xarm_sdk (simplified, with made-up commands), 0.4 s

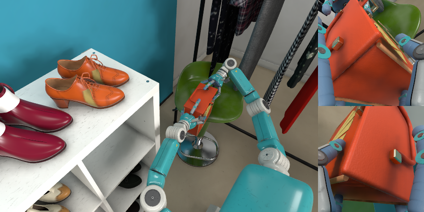R 548 -460 67, 13 89 -44, 99 -10 9, 88, tips 0 -53 124, 75 0 122, 0 48 124, -79 0 120. L 520 -305 59, 6 -95 -29, -100 -7 3, 98, tips 0 51 125, 84 0 118, 0 -60 125, -84 0 118. Camera 237 348 898, 42 -52 -75, -79 -62 -1
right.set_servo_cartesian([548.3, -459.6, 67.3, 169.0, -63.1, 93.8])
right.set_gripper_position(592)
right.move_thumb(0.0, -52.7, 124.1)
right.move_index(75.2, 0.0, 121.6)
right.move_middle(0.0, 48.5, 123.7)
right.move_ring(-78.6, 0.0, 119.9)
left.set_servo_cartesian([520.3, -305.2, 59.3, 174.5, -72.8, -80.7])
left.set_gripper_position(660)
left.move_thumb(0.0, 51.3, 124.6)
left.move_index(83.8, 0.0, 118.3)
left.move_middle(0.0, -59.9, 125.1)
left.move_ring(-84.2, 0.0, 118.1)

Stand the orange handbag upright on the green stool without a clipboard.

right.set_servo_cartesian([554.6, -463.9, 50.7, 169.3, -63.5, 94.5])
right.set_gripper_position(494)
right.move_thumb(0.0, -23.6, 119.0)
right.move_index(74.8, 0.0, 121.8)
right.move_middle(0.0, 9.9, 112.9)
right.move_ring(-75.4, 0.0, 121.5)
left.set_servo_cartesian([523.2, -309.2, 42.4, 174.9, -73.1, -79.9])
left.set_gripper_position(559)
left.move_thumb(0.0, 26.2, 121.3)
left.move_index(84.8, 0.0, 118.0)
left.move_middle(0.0, -22.5, 122.6)
left.move_ring(-84.4, 0.0, 117.6)
